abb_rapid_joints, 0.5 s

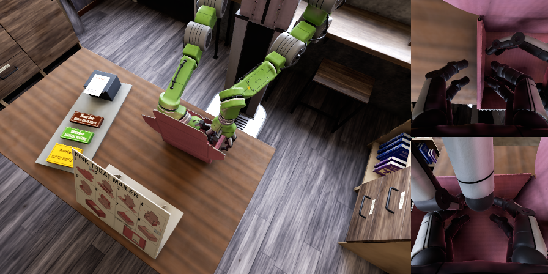R joints -6 -1 62 19 78 -94 25, 534 39 30, 0 75 -66, 100 -1 0, 45, tips 18 -30 147, 18 31 147, -18 28 146, -18 -28 147. L joints -16 -20 93 21 30 -102 138, 525 76 65, 16 -2 -99, -1 -100 2, 39, tips 18 27 147, 18 -28 147, -18 -28 147, -18 22 145. Torso joints 696. Base. Camera 912 187 880, -42 -19 -89, -47 88 3
T_ROB_R: MoveAbsJ [-6.0,-1.1,62.1,19.1,78.1,-94.2,24.9], vmax, fine, tool0;
T_ROB_R: g_MoveTo 45.4;
T_ROB_R: Set_thumb [18.4,-30.1,146.9];
T_ROB_R: Set_index [18.4,31.3,147.2];
T_ROB_R: Set_middle [-18.4,27.6,146.5];
T_ROB_R: Set_ring [-18.4,-28.2,146.8];
T_ROB_L: MoveAbsJ [-16.2,-19.8,92.7,20.9,30.1,-102.2,137.6], vmax, fine, tool0;
T_ROB_L: g_MoveTo 39.3;
T_ROB_L: Set_thumb [17.9,27.4,146.7];
T_ROB_L: Set_index [18.4,-28.0,146.8];
T_ROB_L: Set_middle [-18.4,-27.8,146.5];
T_ROB_L: Set_ring [-18.4,22.1,144.9];
Set_torso [695.8];
Set_base [0.0,0.0,0.0];

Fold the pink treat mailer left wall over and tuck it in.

T_ROB_R: MoveAbsJ [-6.4,-0.8,61.3,19.0,77.4,-93.3,24.5], vmax, fine, tool0;
T_ROB_R: g_MoveTo 40.4;
T_ROB_R: Set_thumb [18.8,-27.9,146.7];
T_ROB_R: Set_index [18.4,28.2,146.0];
T_ROB_R: Set_middle [-18.4,30.4,147.3];
T_ROB_R: Set_ring [-18.4,-26.4,146.7];
T_ROB_L: MoveAbsJ [-15.6,-20.2,92.7,21.1,30.2,-101.9,137.0], vmax, fine, tool0;
T_ROB_L: g_MoveTo 39.5;
T_ROB_L: Set_thumb [17.9,27.6,146.7];
T_ROB_L: Set_index [18.4,-27.8,146.8];
T_ROB_L: Set_middle [-18.4,-27.7,146.6];
T_ROB_L: Set_ring [-18.4,45.2,147.7];
Set_base [0.0,-0.1,0.0];
